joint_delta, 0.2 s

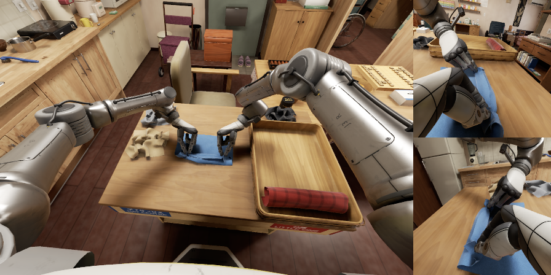R joints 92 15 -144 53 -151 -70 -80, 546 -45 29, -66 6 -75, 9 100 0, 0, tips 18 47 134, 17 62 136, 7 48 67, -11 46 60. L joints 60 39 -70 72 129 -76 -41, 547 115 29, -66 -6 -75, -9 100 0, 0, tips 17 -40 135, 18 -55 135, 7 -48 68, -11 -47 60. Torso joints 746. Base. Camera 134 6 639, 63 4 -78, 7 -100 0

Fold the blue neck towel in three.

R497502502500501496499501t505536480i507462479m500500500r500499500 L499499501498503496501501t505461480i508537477m500500501r500500500 B500500500
